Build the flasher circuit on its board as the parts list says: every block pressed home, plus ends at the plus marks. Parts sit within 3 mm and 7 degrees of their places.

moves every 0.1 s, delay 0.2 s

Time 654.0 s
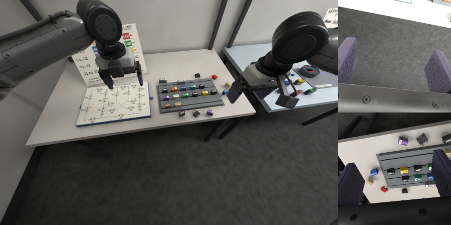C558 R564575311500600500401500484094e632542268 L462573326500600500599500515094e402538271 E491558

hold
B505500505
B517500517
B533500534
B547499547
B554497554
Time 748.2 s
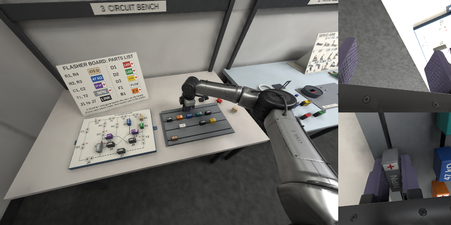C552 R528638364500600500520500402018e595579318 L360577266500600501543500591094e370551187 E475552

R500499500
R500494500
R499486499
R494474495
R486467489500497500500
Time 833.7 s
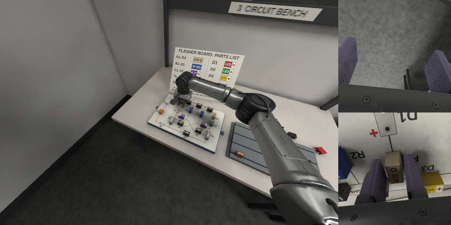C552 R521639376501600500411501546027e582588323 L359580270500600501543500590094e368554191 E475552

R506482496
R517475489500499500500
R532476480500495500528
R546487470500489500500
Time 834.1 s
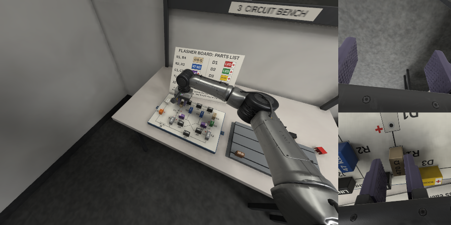C552 R524633374501600501411501545027e587585322 L359580270500600501543500590094e368554191 E475552

R555497463499483500500e565495475
R558501460499478500500e563494471
R558501460499476500500e562494465
R558501461499475500500e557493462
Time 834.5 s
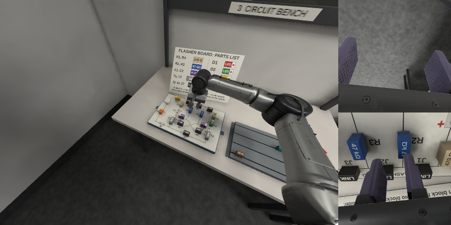C552 R541629362501600501404500529029e604584316 L359580270500600501543499590094e368554191 E475552

R558500461499475500500
R558500461499475500500
R559500461499475500500 L500500500
R560500463499475500500
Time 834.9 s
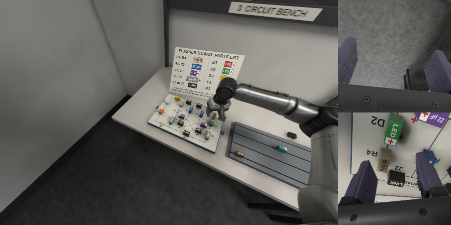C552 R565629346501600501400501494055e629581301 L359580270500600501543499590094e368554191 E475552

R561500465499475500500
R561500467499475500500
R562500469499475500500
R563500471500476500500e523486439
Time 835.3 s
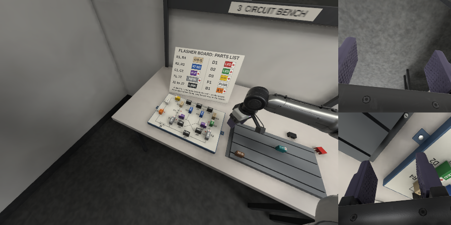C552 R593629329500600501411500455055e650574272 L359580270500600501543499590094e368554191 E475552

R564500474500476500500
R564500477500475500500
R566500480499475499500
R567500482500475499500e504492459
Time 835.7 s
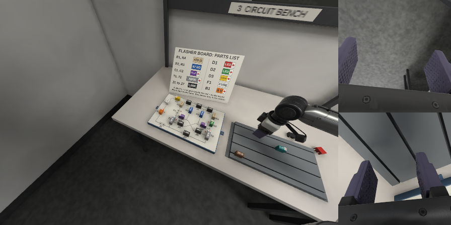C552 R619630318500600500432500427055e658568247 L359581270500600501543499590094e368554191 E475552

R567500483500475500500e502494464
R567500484500475500500e501497469
R567499484500475499500e500498476
R567499485500475499500e500501482
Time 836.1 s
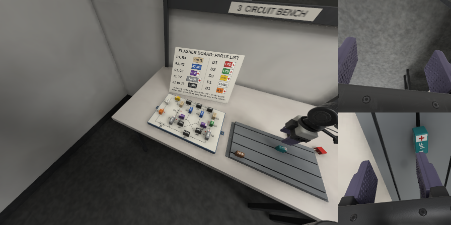C552 R647629311499600500461500408055e659565232 L359580270500600501543499590094e368554191 E475552

R567500485500476499500
R567500485500478499500
R561504486500483499500
R551511489500490500500
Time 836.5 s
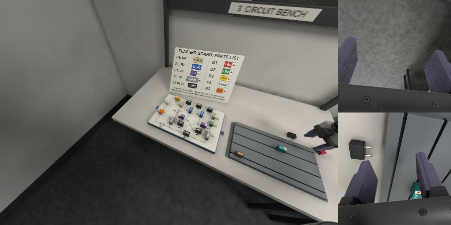C552 R675629304500600500494500400055e659566226 L359581270500600501543499590094e368554191 E475552

R534516493
R516517497500499499500
R504513501
R500507501
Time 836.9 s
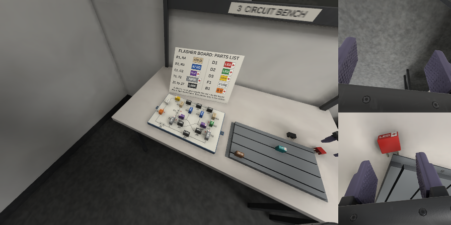C552 R691635300500600500503500400055e659568227 L359581270500600501543499590094e368554191 E475552

hold
hold
hold
R499506503501499501492e500509501 Le501505501
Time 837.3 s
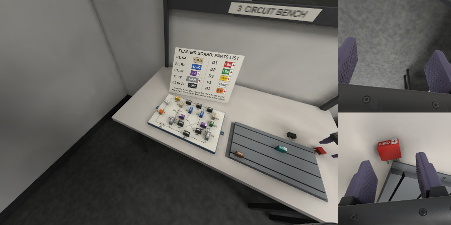C552 R691637300501600500503500400055e659569228 L359581270500600501543500590094e368554191 E475552

R499512505
R499518504501499502500
R499520503502499502500
R499521502
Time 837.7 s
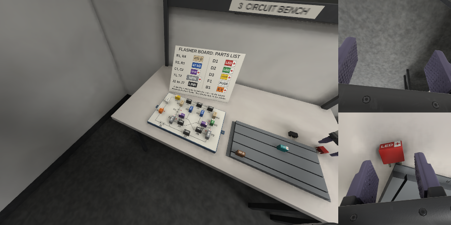C552 R690635300499600501505501400047e660567227 L359576265500600501542500591094e369551187 E475552

R499516501
R500508500
R500503499500500500460
R501500500500500500460
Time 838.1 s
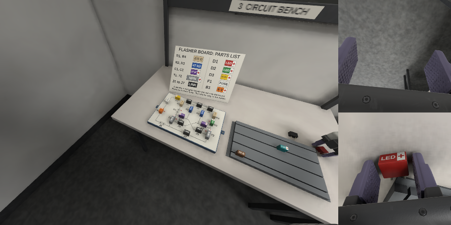C552 R690643301498600502506503400047e660570229 L359576265500600501542500591094e369551187 E475552

R500500500500500500460
hold
R500500500500500500460
R501500499500500500466
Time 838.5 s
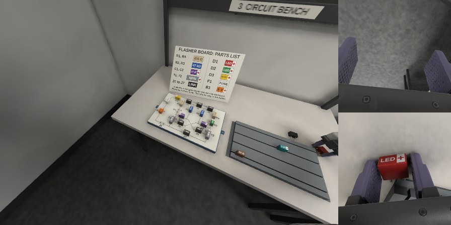C552 R690643301498600503506503400034e660570229 L359576265500600501542500591094e369551187 E475552

R500500500
hold
R500499500
R500494499
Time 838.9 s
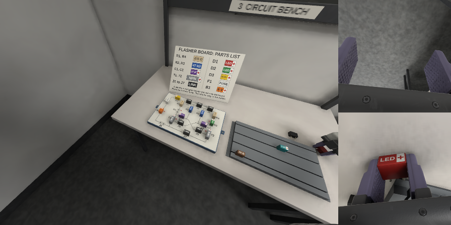C552 R690643301498600503506503400032e660570229 L359576265500600501542500591094e369551187 E475552

R500488498
R500477499
R501469500499500500500
R504473501498500499500
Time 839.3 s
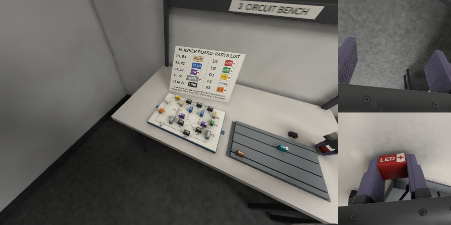C552 R690638300498600503506503400032e660568227 L359576265500600501542500591094e369551187 E475552

R507486501498500498500
R506508501
R503526500499500499500
R500528500
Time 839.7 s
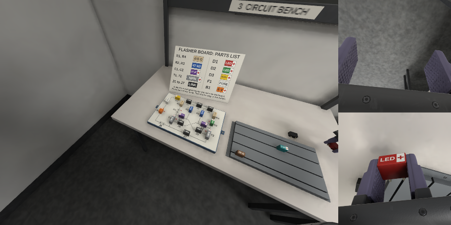C552 R692632301500600500506500400032e660566228 L359576265500600501542499591094e369551187 E475552

R499518500
R500508500
hold
hold
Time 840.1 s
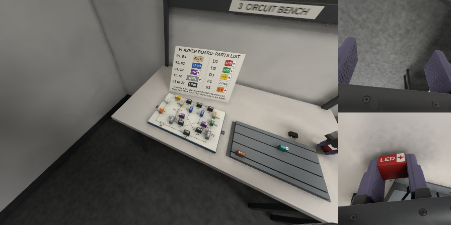C552 R692640301500600500506500400032e660568230 L359576265500600501542500591094e369551187 E475552

hold
R500501500
R500503500
R499505501
R499505501
R500505501
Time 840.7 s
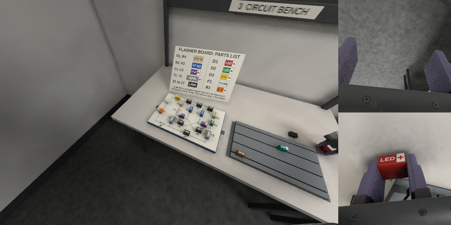C552 R692641301500600500506500400032e660568231 L359576265500600501542500591094e369551187 E475552

hold
hold
hold
R500500499500500500510
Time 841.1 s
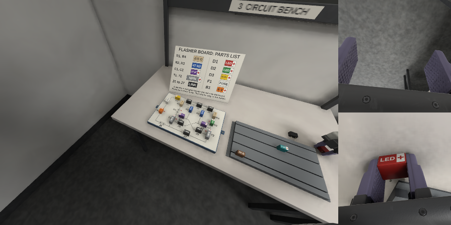C552 R692643301500600500506500400032e660569231 L359576265500600501542500591094e369551187 E475552

hold
hold
hold
hold
hold
